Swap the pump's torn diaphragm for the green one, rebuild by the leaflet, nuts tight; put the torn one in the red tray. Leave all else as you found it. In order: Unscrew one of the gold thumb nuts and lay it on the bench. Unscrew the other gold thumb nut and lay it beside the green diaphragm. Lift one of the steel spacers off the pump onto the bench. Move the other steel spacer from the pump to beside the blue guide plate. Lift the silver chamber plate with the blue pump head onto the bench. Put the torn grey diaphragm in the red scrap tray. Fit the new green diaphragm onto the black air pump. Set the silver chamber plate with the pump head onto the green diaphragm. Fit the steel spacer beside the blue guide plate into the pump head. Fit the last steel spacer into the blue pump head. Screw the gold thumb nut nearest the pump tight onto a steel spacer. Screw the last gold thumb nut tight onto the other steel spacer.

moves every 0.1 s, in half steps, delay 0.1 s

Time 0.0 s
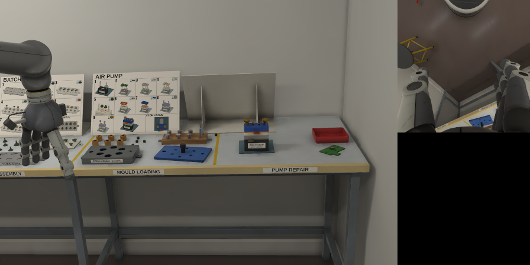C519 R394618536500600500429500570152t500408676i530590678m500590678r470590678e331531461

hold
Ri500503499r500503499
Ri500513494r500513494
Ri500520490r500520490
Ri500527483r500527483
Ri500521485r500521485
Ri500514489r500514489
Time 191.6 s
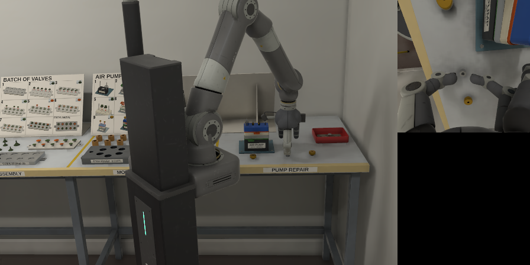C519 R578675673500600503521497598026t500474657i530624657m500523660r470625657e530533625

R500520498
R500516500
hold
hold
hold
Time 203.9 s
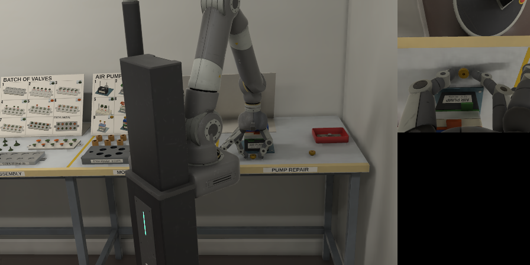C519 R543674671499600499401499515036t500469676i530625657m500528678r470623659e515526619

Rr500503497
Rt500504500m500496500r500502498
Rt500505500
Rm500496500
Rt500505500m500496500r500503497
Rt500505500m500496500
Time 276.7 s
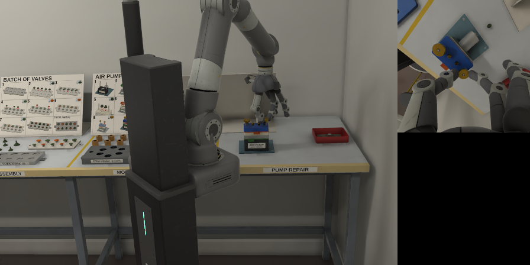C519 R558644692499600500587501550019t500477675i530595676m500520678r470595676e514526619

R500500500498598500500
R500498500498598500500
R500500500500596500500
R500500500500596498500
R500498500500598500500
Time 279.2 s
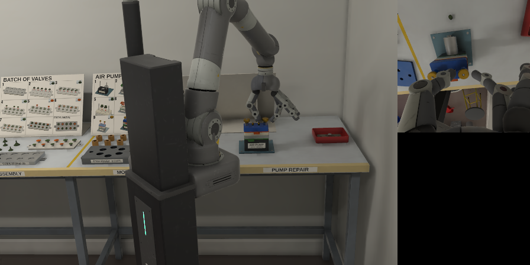C519 R558644692500600499600500493035t500470675i530624658m500528678r470623658e513526621

R500500500500402502500
R500500498500402502500
R500500498502404500500
R500500500502404500500
R500498500500402500500
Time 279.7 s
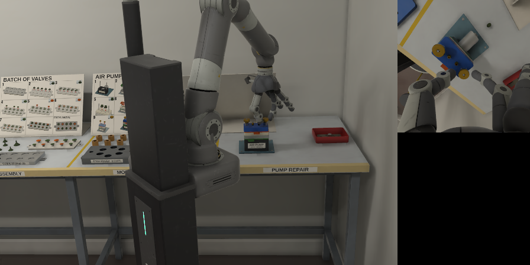C519 R558644692500600500564500577035t500470675i530624657m500528678r470624657e514526619

R502500500500402500500
R500500500500404502500
R500500500500404502500
R500500500500402500500
R500500500500402500500
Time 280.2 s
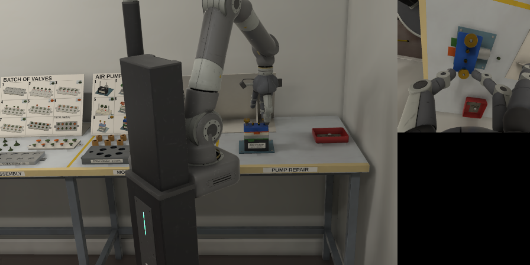C519 R558644692499600500476500597035t500470675i530624657m500528678r470624657e516526618

R500500500500404500500t500502501m500496500
R502500500500404500500t500504501m500495500
R500500500500402500500t500504500m500495500
R500500500500404500500t500505500m500495500
R500500500500404500500t500506500m500495500
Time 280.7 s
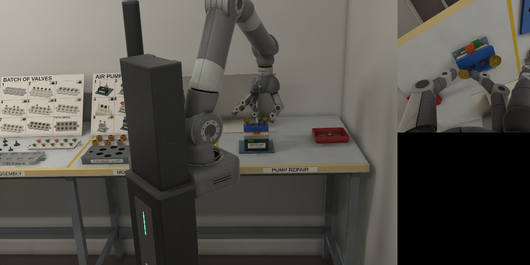C519 R558644692500600500407500538026t500474676i530624657m500523678r470624657e518526617

R500500500500434500500m500499500
R502500498500488500500t500501499m500498499
R500500500500540500500t500508497i500498501m500484494r500497503
R500500500500576500500t500517493i500495504m500470487r500493506
R500498500500594500500t500524490i500493506m500462481r500493506
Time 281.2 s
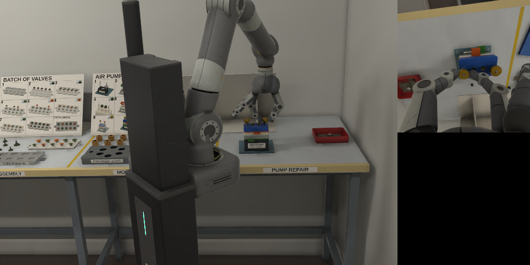C519 R558644692500600500408500539020t500477676i530622659m500520678r470622659e518526617

R500498500500598500500i500492506r500492506
R502498500500598500500t500524490i500492506r500492506
R500498500500598500500i500492506r500492506
R500498500500596500500i500492505r500492505
R500498500498596498500i500492505r500492505
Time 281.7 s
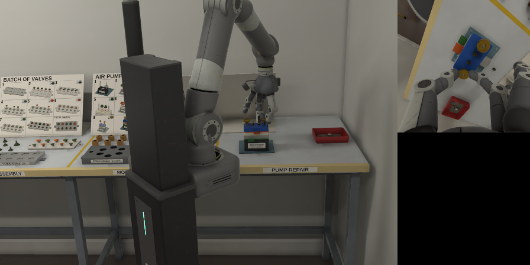C519 R558645692499600500478500597019t500478675i530610668m500520678r470610669e516526618

R500498500498598498500i500492505r500492505
R500498500500598500500i500492505r500492505
R500498500500598500500
R500498500500598500500
R500498500500598498500
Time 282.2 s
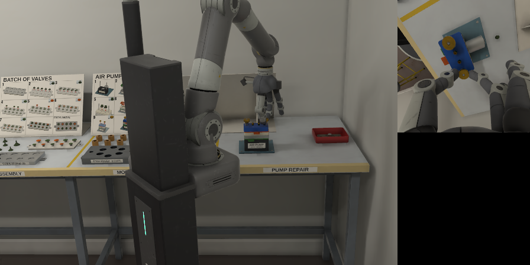C519 R558645692499600499566501575019t500478675i530600675m500520678r470600675e514526620

R500498500500596498500
R500498500500596500500
R502498500500598500500
R500498500500598500500
R500498500500598500500
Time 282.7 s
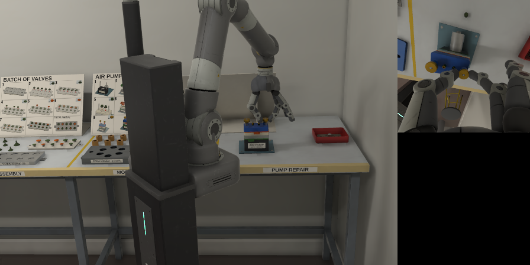C519 R558645692500600500600500492019t500478675i530599675m500520678r470599675e512526621

R500498500500598500500
R500498500500596500500
R500498500500596500500
R500498500500598500500
R500498500498598500500
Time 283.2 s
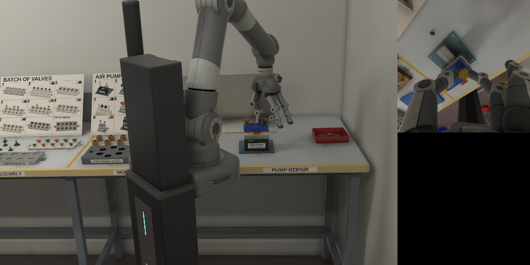C519 R558645692499600500552500415019t500478675i530599675m500520678r470599675e511526622

R500498500498598500500
R500498500500598498500
R500496500500598498500
R500498500500588500500
R502498500500550500500
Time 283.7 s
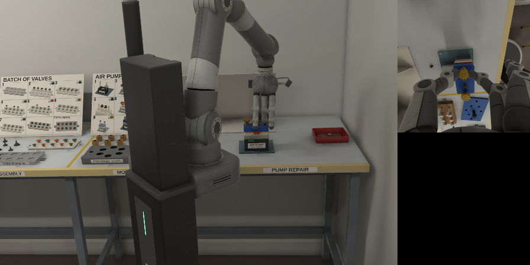C519 R558645692499600499464499407019t500478675i530599675m500520678r470599675e509526623

R500496500500516500500
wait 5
R500496500
hold
hold
R500496500500484500500t500517493m500473488
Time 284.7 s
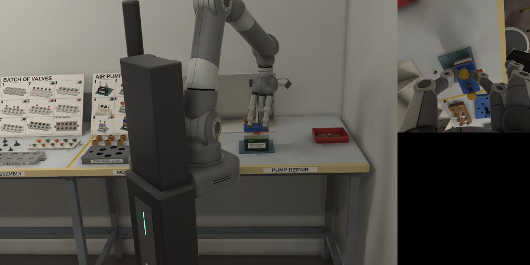C519 R558645692499600499458499409019t500478675i530599675m500520678r470599675e509526623

R500496500500464500500t500505498m500492497
R500496500500438500500t500499500m500501500
R500496500502414500500t500498500m500502500
R500496498502404500500t500497500m500502500
R500498498500402500500t500496500i500502499m500503500r500502499
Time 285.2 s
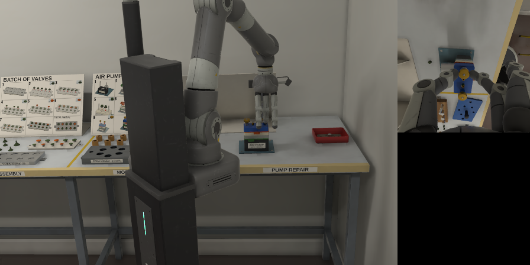C519 R558644692500600500511500401024t500476676i530599675m500523678r470599675e510526622

R500500500500402500500t500493500i500513492m500505500r500513492
R500502500500402502500i500519488r500519488
R500500498500404502500t500497500i500518487r500518487
R500500500500404500500i500512491r500512491
R498500500500402500500i500508494r500508494
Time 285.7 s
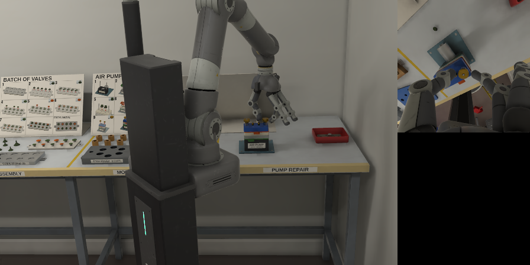C519 R558644692500600499587500450035t500469676i530618663m500528678r470618663e511526621

R498500500500402502500i500505496
R502500498500404502500r500502498
R502500498500402500500
R500500500500402500500i500501499r500502498
R500498500500404502500r500503497
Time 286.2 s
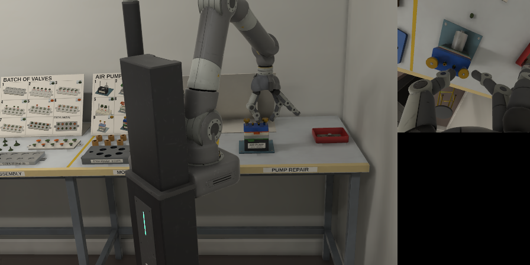C519 R558644692500600499591500541036t500469676i530624657m500528678r470622659e513526620

R500500500500404502500
R500500500500404500500e513500491
R500500500500402500500r500504496
R500500500500402502500
R500500500500404502500
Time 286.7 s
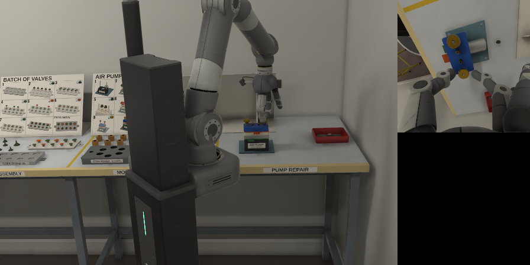C519 R558644692500600499520501598036t500469676i530625657m500528678r470622659e516526618

R500500500500404500500
R500500500502402500500
R500500500500402500500
R500500498500404500500
R500500500500404502500
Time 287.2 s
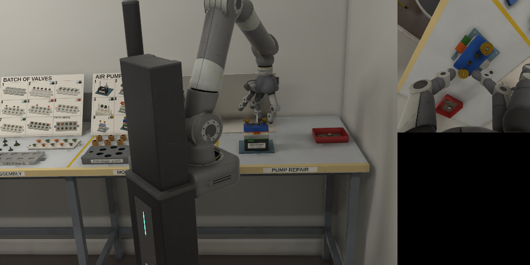C519 R558644692500600499433500574036t500469676i530625657m500528678r470622659e518526617

R502500500500404502500
R502500500500404500500
R500500500500428500500
R500498500500468500500
R500500500
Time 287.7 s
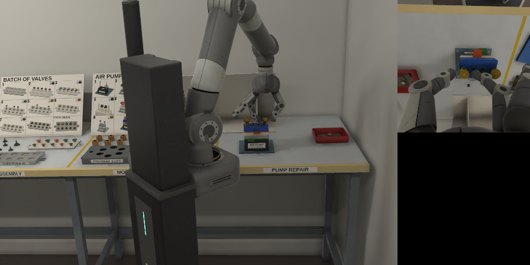C519 R558644692499600499400499505036t500469676i530625657m500528678r470622659e520526616

R500500500
hold
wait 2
R500502500
hold
R500502498
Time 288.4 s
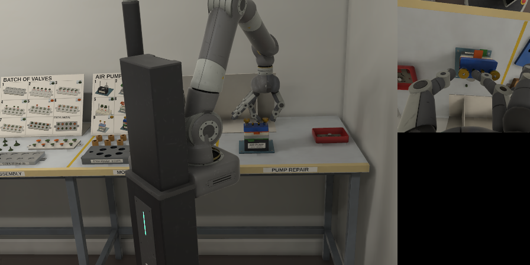C519 R558644692499600499400500505036t500469676i530625657m500528678r470622659e520527616

hold
hold
Rt500505500m500494500r500503498
hold
Rt500505500m500494500
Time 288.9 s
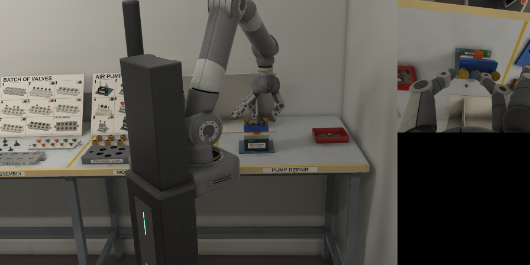C519 R558644692499600499400500505029t500472676i530625657m500524678r470623658e520526616

Rt500505500m500494500
Rt500505500m500494500
Rt500505500m500499499
Rt500503499i500499501m500493497r500499501
Rt500508497i500495504m500484494r500494505
Rt500513494i500493506m500476490r500493506
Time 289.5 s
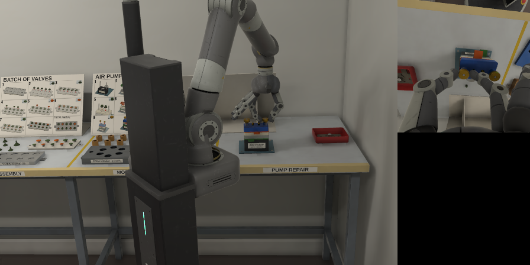C519 R558644692499600499400500505021t500477676i530623658m500521678r470623658e520526616

Ri500493506r500492506
R500498500500504500500t500514495i500492506m500476491r500492506
R500498500500516500500i500492506m500477491r500492506
R500498500500536500500i500492506r500492505
R502498500500566498500i500492505r500492505
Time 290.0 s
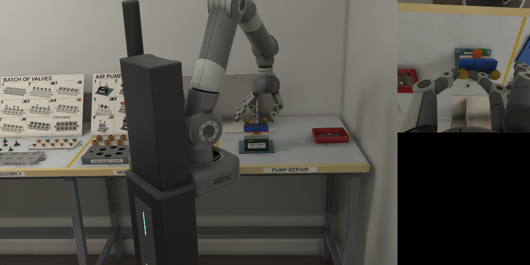C519 R558645692499600499402499519020t500477675i530612668m500520678r470610668e520526616

R502498500500590498500i500493504r500492505
R500498500500598500500r500492505
R502498500500600500500i500494503r500492504
R502498500500602498500i500494503r500493503
R500498500500600498500i500494503r500495502
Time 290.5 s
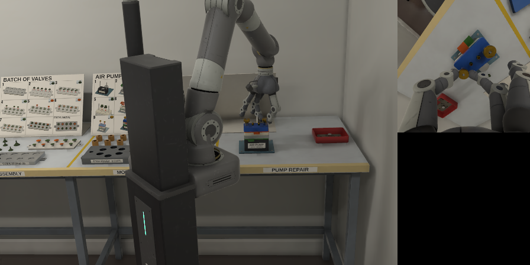C519 R558645692500600500456500590020t500477676i530601673m500520678r470598675e517526618

R500498500500600500500i500495502r500497502
R502498500500600500500i500495502r500498501
R500498500500600500500
R500498498500600500500
R500498498498600500500
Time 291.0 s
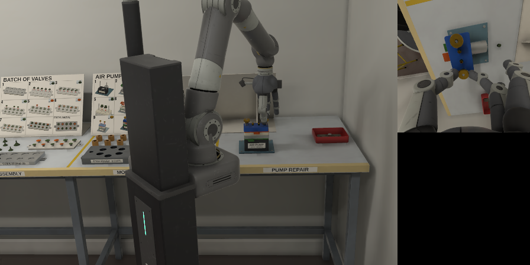C519 R558645692499600500548500588020t500477676i530595676m500520678r470595676e515526619

R500498498498600500500
R500498500500602500500
R500498498500602498500
R500498498500600498500
R500498500500600500500
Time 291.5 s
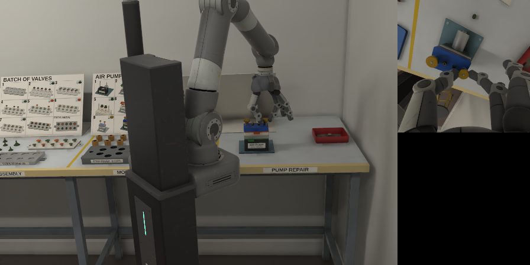C519 R558645692500600500599500510017t500478675i530595676m500518678r470595676e513526620

R500498500500602500500
R500498500500602500500
R498498500500600500500
R500500500500600500500
R500500500500602500500
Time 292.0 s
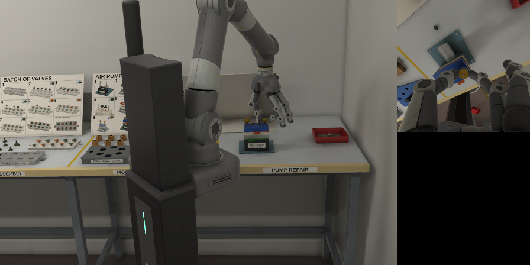C519 R559644692500600500565500424019t500477676i530595676m500520678r470595676e511526621

R498500498498602500500
R498500500498602500500
R496500500500592500500
R500500500500554500500
R498500500500518500500
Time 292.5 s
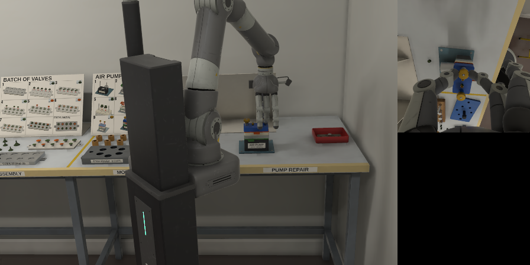C519 R559644692499600499490499401020t500477676i530595676m500520678r470595676e510526623

hold
hold
Rt500518493i500501500m500472488r500501499
R496500500500502500500t500528487i500503499m500458477r500503499
R496500500500516500500t500532483i500501499m500452471r500502499
R496500500500530500500t500533483i500499500r500500501
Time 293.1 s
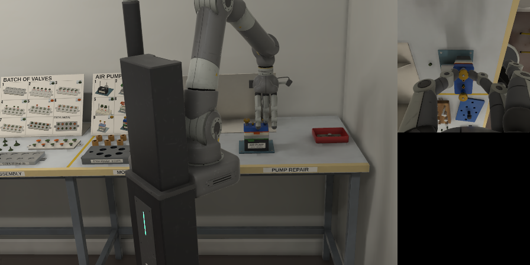C519 R559644692500600499483499401018t500478675i530597675m500519678r470597675e510526623

R496500500500534500500m500452471r500498501
R496498500500536502500t500532484
R498498500500538500500i500499501
R498500500500536500500
R498498500502522500500
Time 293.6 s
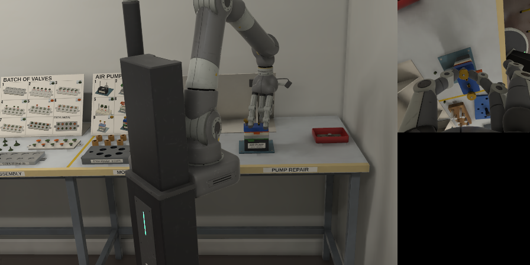C519 R558645692500600499452499412018t500478675i530595676m500519678r470595676e509526623

hold
R498500500500502500500
hold
Rt500525489m500462480
Rt500509497m500486495
Rt500499500m500501500
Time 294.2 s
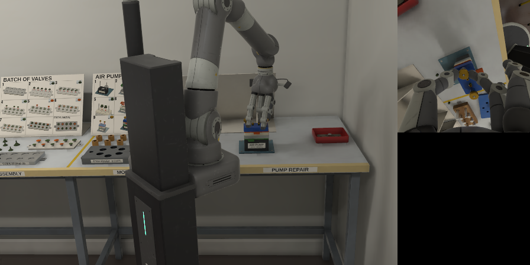C519 R558645692500600499450499414019t500478675i530595676m500520678r470595676e509526623

Rt500498500m500502500
R500500500t500497500m500502500
Rt500496500m500503500
Rt500493500i500515492m500507500r500514492
Rt500495500i500519489r500519489
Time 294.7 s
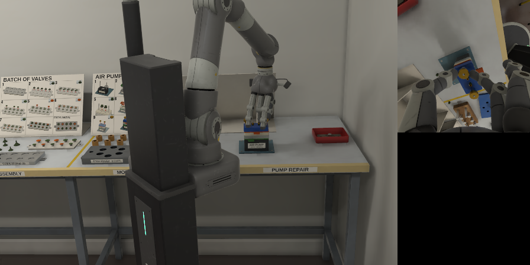C519 R558644692500600499449499414027t500473676i530595676m500524679r470595676e509526623

Ri500518489m500504499r500520488
Ri500515489r500517489
Ri500512491r500511491
Ri500508493r500506495
Rr500503497
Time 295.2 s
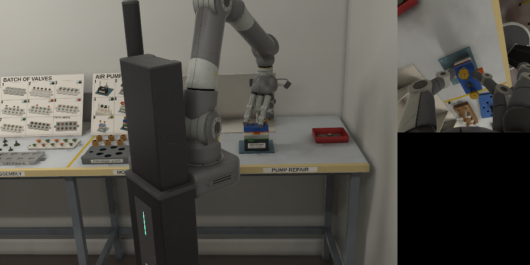C519 R558644692500600499449499414036t500469676i530622659m500529678r470621660e509526623

Ri500501499r500505496
Ri500503497
R500496500i500503497
R500482500i500505496r500501499
R498462498i500503497
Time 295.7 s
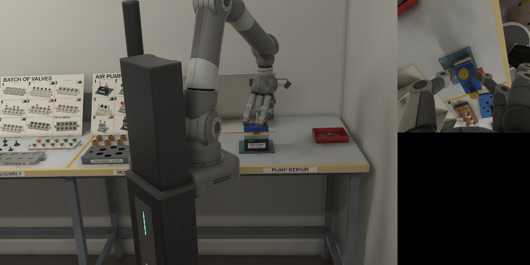C519 R558644692500600499449499414037t500469676i530620661m500529678r470625657e509526622

R493436491
R486418483t500495500i500505496m500505500
R479410472t500487500i500503497m500513500
R475414466t500479500m500520500
R479434470t500474500i500505496m500525500
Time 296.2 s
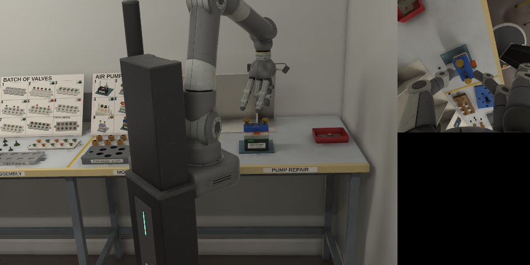C519 R555624688500600500449500414052t500462676i530620661m500537678r470625657e501522609

R486458479t500472500i500505496m500527500
R493480491t500473500m500527500
Rt500471500i500503497m500527500
Rt500473500m500524500
Rt500480499
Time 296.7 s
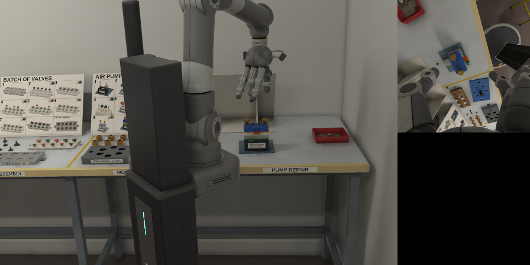C519 R552616684500600500449500414135t500421677i530624658m500580679r470625657e499521605

Rt500490499
Rt500497499
hold
hold
hold
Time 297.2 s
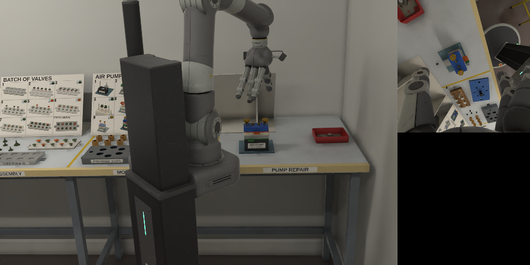C519 R552616684500600499449499414152t500407676i530625657m500590678r470625657e499521605

hold
hold
hold
hold
hold
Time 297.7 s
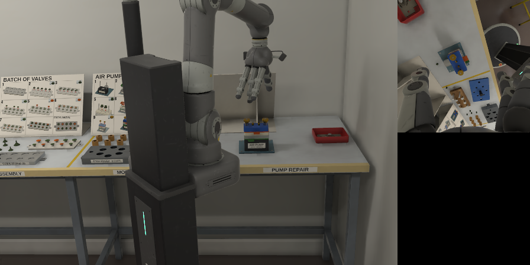C519 R552616684500600499449499414152t500407676i530625657m500590678r470625657e499521605

done
